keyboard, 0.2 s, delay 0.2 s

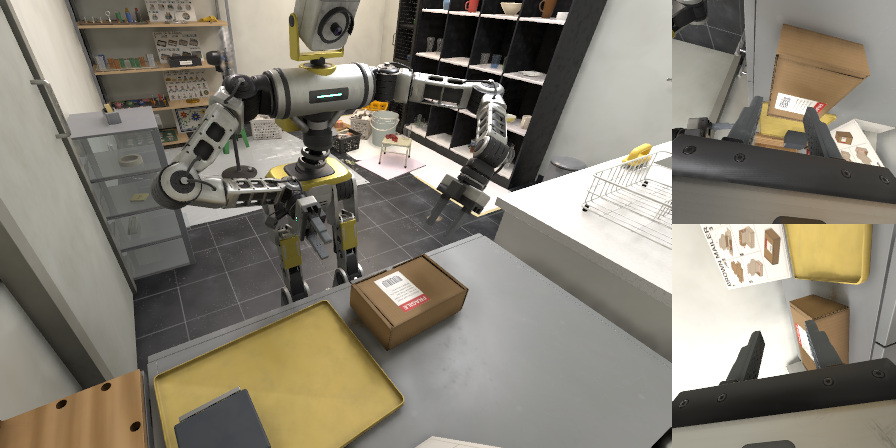R -15 507 629, 49 26 -83, -13 97 22, 50. L 268 478 681, -48 83 -28, 50 0 -86, 50. Base. Camera 1451, 1 57 82, 100 -2 0

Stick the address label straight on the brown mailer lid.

esc
